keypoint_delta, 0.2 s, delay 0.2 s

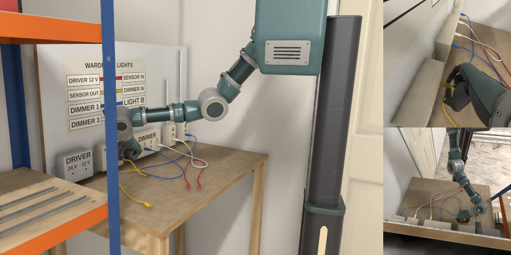R -265 400 1200, -41 90 12, 61 17 78, 4, tips 12 34 104, 18 60 108, 7 45 63, -10 43 56, -22 42 51. Base. Camera 442, 0 21 98, 100 -2 0

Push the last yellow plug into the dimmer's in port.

R523472486496499494505502505t504494502i499505500m500499510r500498507l501498505 B500500500
